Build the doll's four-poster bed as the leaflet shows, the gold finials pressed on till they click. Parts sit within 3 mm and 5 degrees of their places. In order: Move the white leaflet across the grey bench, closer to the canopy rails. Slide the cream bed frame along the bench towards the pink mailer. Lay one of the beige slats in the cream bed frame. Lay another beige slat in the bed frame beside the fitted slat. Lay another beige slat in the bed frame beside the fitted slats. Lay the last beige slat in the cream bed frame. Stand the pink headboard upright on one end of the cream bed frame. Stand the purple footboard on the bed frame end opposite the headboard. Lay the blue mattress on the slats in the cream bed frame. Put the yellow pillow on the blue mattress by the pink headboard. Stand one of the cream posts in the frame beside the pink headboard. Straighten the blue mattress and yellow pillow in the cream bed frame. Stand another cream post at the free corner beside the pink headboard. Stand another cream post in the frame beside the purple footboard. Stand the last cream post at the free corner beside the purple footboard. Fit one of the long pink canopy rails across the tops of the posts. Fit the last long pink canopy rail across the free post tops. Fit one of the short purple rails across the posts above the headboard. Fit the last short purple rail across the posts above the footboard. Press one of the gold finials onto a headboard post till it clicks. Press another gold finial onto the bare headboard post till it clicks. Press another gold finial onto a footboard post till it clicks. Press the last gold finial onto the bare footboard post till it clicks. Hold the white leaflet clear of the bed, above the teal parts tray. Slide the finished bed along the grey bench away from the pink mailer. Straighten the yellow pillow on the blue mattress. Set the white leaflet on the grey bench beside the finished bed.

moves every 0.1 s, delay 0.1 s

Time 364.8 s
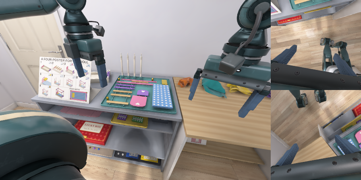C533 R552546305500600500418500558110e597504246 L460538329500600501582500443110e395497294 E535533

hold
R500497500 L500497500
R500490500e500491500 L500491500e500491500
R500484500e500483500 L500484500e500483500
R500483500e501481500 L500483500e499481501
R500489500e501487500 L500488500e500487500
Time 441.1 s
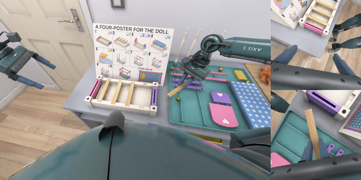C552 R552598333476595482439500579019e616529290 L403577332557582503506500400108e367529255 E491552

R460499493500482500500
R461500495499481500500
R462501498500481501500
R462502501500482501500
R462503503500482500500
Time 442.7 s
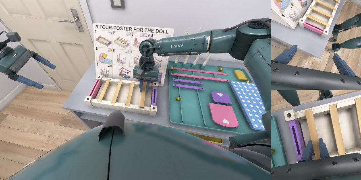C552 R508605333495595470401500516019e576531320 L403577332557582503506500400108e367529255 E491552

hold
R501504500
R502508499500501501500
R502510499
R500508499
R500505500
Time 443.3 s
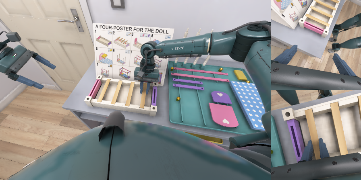C552 R508608333494595470401499517019e576533319 L403577332557582503506500400108e367529255 E491552

hold
hold
R500502500500500500511
hold
hold
hold
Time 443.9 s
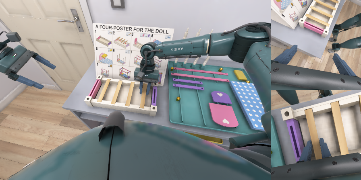C552 R508609333494595470401499517029e576533320 L403577332557582503506500400108e367529255 E491552

hold
R500500500
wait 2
R502491500
R506482499501500500500
R521481498504500499500
R538485496506500499500e535484485
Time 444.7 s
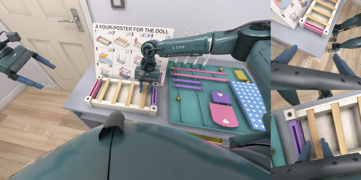C552 R510604332494596471401499517030e581530318 L403577332557582503506500400108e367529255 E491552

R549488495507501498500
R552489494508501498503
R553490493508501498500
R554491492508500498508
R553494489508500498500
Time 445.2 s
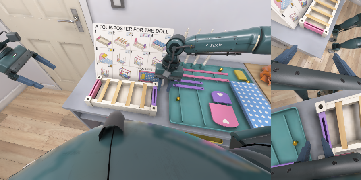C552 R537598329497599486402499518037e605525302 L403577332557582503506500400108e367529255 E491552

R552496485507501498510
R551499480507501498500
R550501477508501497515
R548503474508501497500
R546506471507500498521
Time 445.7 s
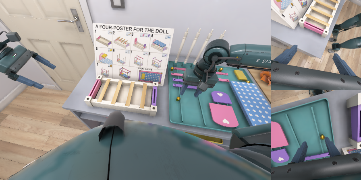C552 R564597319500600501402500519062e625530273 L403577332557582503506500400108e367529255 E491552

R544508469506500498500
R543509467506501498524e509521422
R542509466507501498500
R540510466507501498522
R539512467506501498500
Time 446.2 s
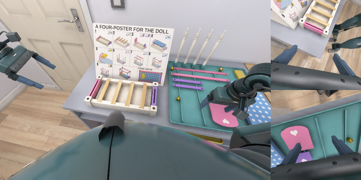C552 R584601304502599513402499520095e630538239 L403577332557582503506500400108e367529255 E491552

R535514471505501498506e479504437
R522516482e486503463
R509516492501500499500
R503511498
hold
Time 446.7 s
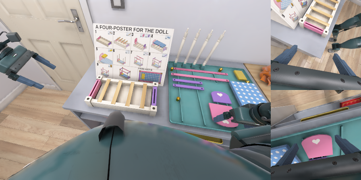C552 R598609293504598521402500521110e622541213 L403577332557582504506500400108e367529255 E491552

hold
hold
R499508501500500501500
R499516502
R500516505
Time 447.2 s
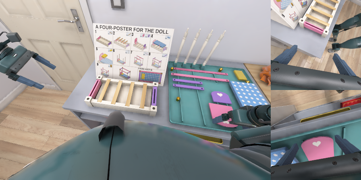C552 R598613293504598520402499521110e623540214 L403577332557582503506500400108e367529255 E491552

R502511509
R502505512e505504511
R503502513
R503500513
R502500512
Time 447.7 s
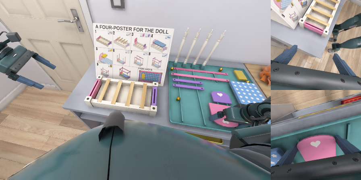C552 R599616298504598520402499521110e625541220 L403577332557582503506500400108e367529255 E491552

R501500507501500500500e503496507
hold
hold
R500500500500500500460
R500500501500500500460
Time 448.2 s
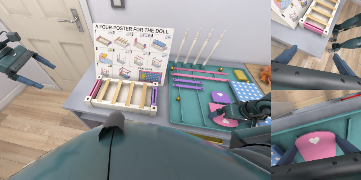C552 R600616301504598521402499521110e626540223 L403577332557582503506500400108e367529255 E491552

R500500501500500500460
R500500500500500500490
R500500500500500500490
R500500500500500500490
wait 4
R499491500500500501500
R495483501499501502500
R483479503497504504500
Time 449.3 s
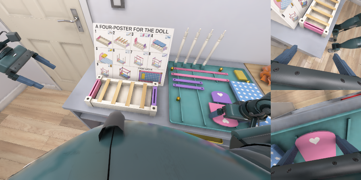C552 R599613301503598521402498521107e626540223 L403577332557582503506500400108e367529255 E491552

R469480507495506507500e506502523
R458480510493508510500e508501535
R451479511492510513500e507498543
R448478511491511514500e506493546
R448477511491511513500e503490548
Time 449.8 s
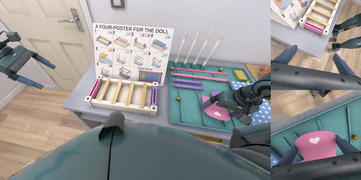C552 R582603304491599511407487533107e629540236 L403577332557582503506500400108e367529255 E491552

R448477512492511513500
R448477512492511514500
R447478512492511514500
R447478512492510514500
R448479512492510514500
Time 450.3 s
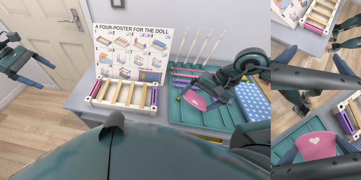C552 R552590310467594498422473556107e628530266 L403577332557582503506500400108e367529255 E491552

R448481513491511514500
R448483513491511514500e485485536
R448485513492511514500e483486534
R448487513492511514500e481490533
R448489514492511514500e478494533
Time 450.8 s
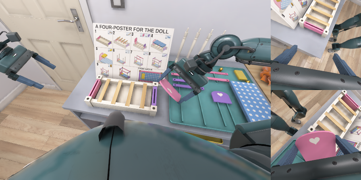C552 R528581316447584492439468573107e621524282 L403577332557582503506500400108e367529255 E491552

R448492514492511514500e478496531
R448493514492511514500
R449495514492512514500
R450497515492512514500
R450500515492511514500
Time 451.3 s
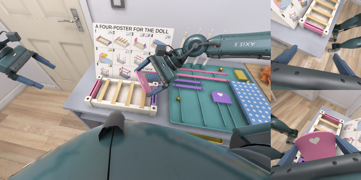C552 R498577323425566493466471589107e605523302 L403577332557582503506500400108e367529255 E491552

R450501515492511514500
R450502514492511514500
R450503515492512514500
R450504515492512514500
R451504516492511513500
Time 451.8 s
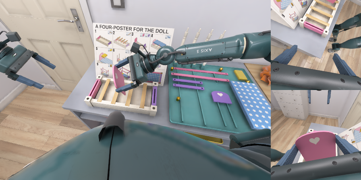C552 R473577330412547499488479597107e591529313 L403577332557582503506500400108e367529255 E491552

R452503516492511513500
R452504516492512513500
R455506515493511513500
R461509513494510511500
R476513510496507507500
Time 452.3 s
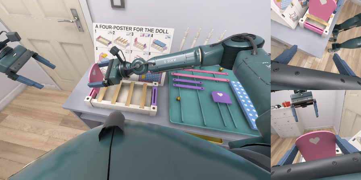C552 R445580338404525512512497599107e567545320 L403577332557582503506500400108e367529255 E491552

R490515506499504503500
R498512503
R500505501
R501501501500500500500
hold
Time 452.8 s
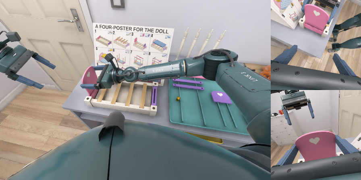C552 R441584340404521516517500599107e564552319 L403577332557582503506500400108e367529255 E491552

hold
R499502501
R498503501
hold
hold
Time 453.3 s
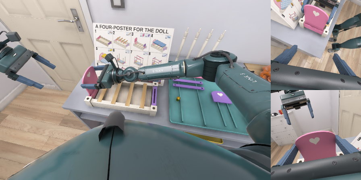C552 R440585340404521516517500599107e564553319 L403577332557582503506500400108e367529255 E491552

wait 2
R500502500
R501504499500499500500
R501505499
R501507500
hold
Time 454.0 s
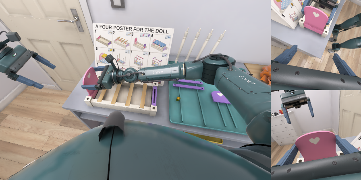C552 R440587340403521515516500599107e565557318 L403577332557582503506500400108e367529255 E491552

R500501500
hold
hold
R500505500
R500510500
R500512500
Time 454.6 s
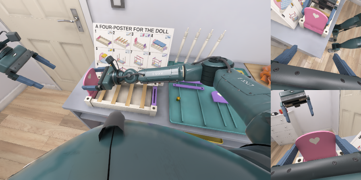C552 R440589340403521515516500599107e565560317 L403577332557582503506500400108e367529255 E491552

R500511500
hold
hold
hold
R500504500500500499510
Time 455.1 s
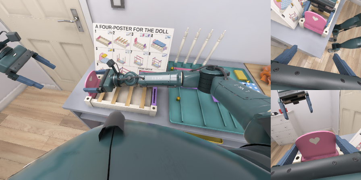C552 R440591340403520515516500599107e564564315 L403577332557582504506500400108e367529255 E491552

hold
R500501500
hold
hold
hold
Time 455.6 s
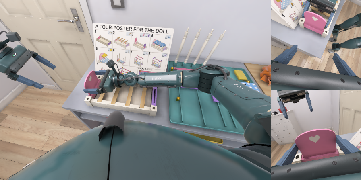C552 R440592340403521515516500599110e564564315 L403577332557582503506500400108e367529255 E491552

hold
hold
hold
hold
R507493499
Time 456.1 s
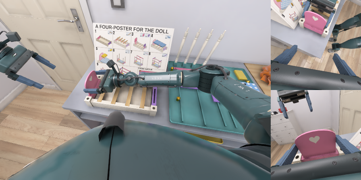C552 R440592340403521515516500599110e564563315 L403577332557582503506500400108e367529255 E491552

R515486498
R525484497498502499500
R533486497495504497500
R540491499492506494500
R545497500489508491500
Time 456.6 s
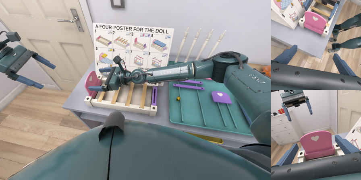C552 R450586339404524518519503598110e573550318 L403577332557582503506500400108e367529255 E491552

R549500501487510490500
R549501501486510490500
R549501500486510490500
R549501500487510490500
R549501500487510490500
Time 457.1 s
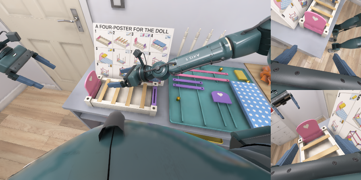C552 R476586339414544526537520590110e586522315 L403577332557582503506500400108e367529255 E491552

R547501499487509491500
R533500499490506494500
R518501500495503496500
R509501500497502497500
R508501500497502497500
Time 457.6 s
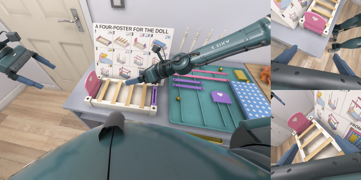C552 R496586339424559527552530580110e593507307 L403577332557582503506500400108e367529255 E491552

R509501500497502498500
R510501500498502498500e507498495
R510501500498502498500e508500495
R509500500498501498500e508500495
R509500500498501498500e507501495
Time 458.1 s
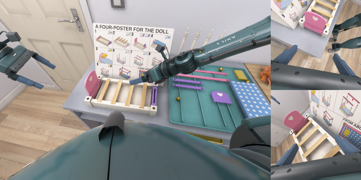C552 R501586339428563528557532576110e595504305 L403577332557582503506500400108e367529255 E491552

R509500500498502498500e508501494
R510500501497503498500e509502494
R512500501497503498500e511505493
R514501500497502497500e512504492
R514502498496502497500e509501492
